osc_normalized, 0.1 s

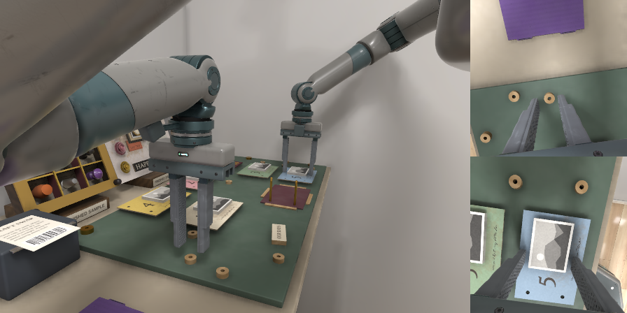R 567 -344 37, 0 1 -100, -91 -41 0, 78. L 397 227 50, 0 1 -100, 91 41 0, 32. Base. Camera 37 490 295, 69 -69 -22, -70 -71 3

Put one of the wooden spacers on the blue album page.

[0.000, 0.000, 0.000, 0.000, 0.000, 0.000, 0.16, 0.000, 0.000, 0.000, 0.000, 0.000, 0.000, 0.49, 0.000, 0.000, 0.000]
